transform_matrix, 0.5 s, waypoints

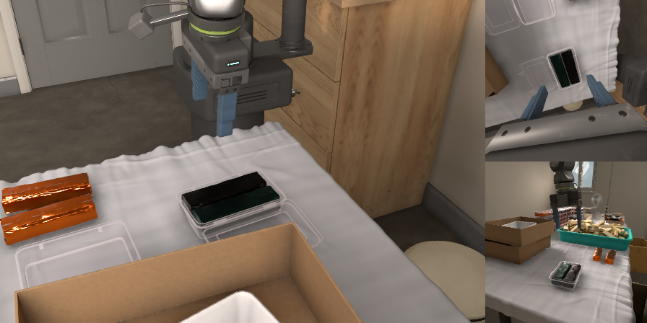R 183 401 208, 1 -15 -99, 3 -99 15, 78. Camera 411 1029 578, -33 -75 -57, -92 40 0
matrix: 0.999 0.032 0.009 0.183 0.033 -0.988 -0.148 0.401 0.005 0.148 -0.989 0.208; gripper: 0.078

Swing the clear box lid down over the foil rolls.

matrix: 0.998 0.054 0.013 0.110 0.055 -0.964 -0.261 0.478 -0.002 0.261 -0.965 0.150
